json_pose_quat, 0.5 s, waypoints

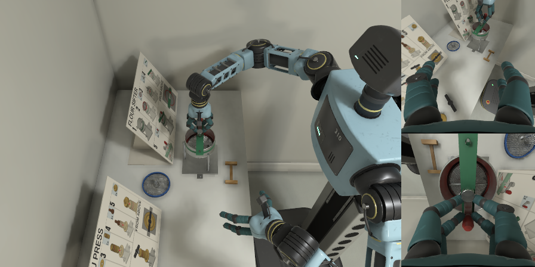R 468 -274 193, -1 0 -100, 99 -11 -1, 13, tips 18 -15 130, 19 15 130, -19 13 130, -19 -14 130. L 385 150 331, 33 -72 -61, -92 -39 -3, 112, tips 19 66 131, 19 -66 131, -19 -66 131, -19 66 131. Base. Camera 551 532 1203, -6 -61 -79, -99 11 -1
{"right": {"position": [0.468, -0.274, 0.193], "rotation": [0.002, -0.747, -0.665, 0.002], "gripper": 0.013, "thumb": [0.018, -0.015, 0.130], "index": [0.019, 0.015, 0.130], "middle": [-0.019, 0.013, 0.130], "ring": [-0.019, -0.014, 0.130]}, "left": {"position": [0.385, 0.150, 0.331], "rotation": [0.231, 0.746, -0.499, 0.376], "gripper": 0.112, "thumb": [0.019, 0.066, 0.131], "index": [0.019, -0.066, 0.131], "middle": [-0.019, -0.066, 0.131], "ring": [-0.019, 0.066, 0.131]}, "base": [0.000, 0.000, 0.000]}

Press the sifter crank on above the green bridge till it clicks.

{"right": {"position": [0.468, -0.274, 0.184], "rotation": [0.002, -0.747, -0.665, 0.001], "gripper": 0.000, "thumb": [0.019, 0.009, 0.117], "index": [0.018, -0.020, 0.106], "middle": [-0.020, -0.019, 0.107], "ring": [-0.020, 0.018, 0.108]}, "left": {"rotation": [0.231, 0.746, -0.499, 0.375]}}
